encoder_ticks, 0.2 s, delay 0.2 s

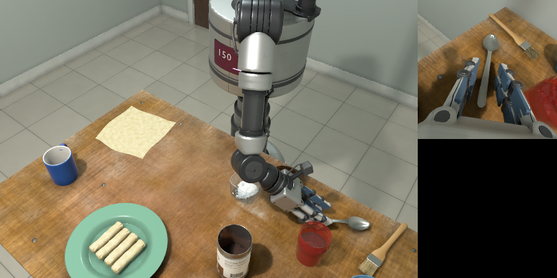R joints -32 91 61 71 55 34, 385 455 39, -39 67 -64, 86 51 1, 38. Torso joints 196. Camera 1008 580 867, -56 -45 -70, -62 79 -1
1683,3086,2746,2851,2671,2433,38,196

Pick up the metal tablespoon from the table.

1702,3116,2714,2873,2720,2416,38,196
